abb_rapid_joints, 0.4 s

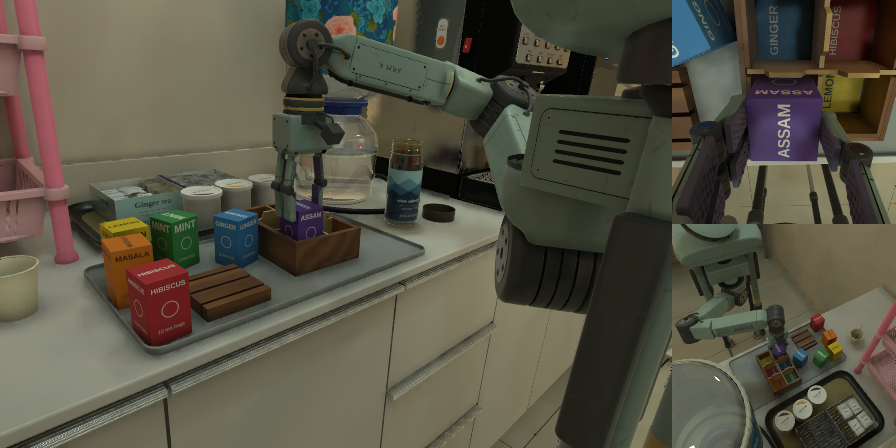R joints 49 110 -67 115 -62 101 -112, 603 95 110, 0 0 -100, 9 -100 0, 51. Torso joints 619. Base. Camera 7 464 320, 76 -56 -33, -58 -81 5
MoveAbsJ [48.7,109.7,-67.2,114.8,-61.9,101.1,-112.4], vmax, fine, tool0;
g_MoveTo 51.1;
Set_torso [618.6];
Set_base [0.0,0.0,0.0];

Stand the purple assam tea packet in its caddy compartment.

MoveAbsJ [48.8,108.6,-68.5,116.0,-63.3,100.0,-112.1], vmax, fine, tool0;
g_MoveTo 50.0;
Set_base [-0.2,-0.1,0.0];
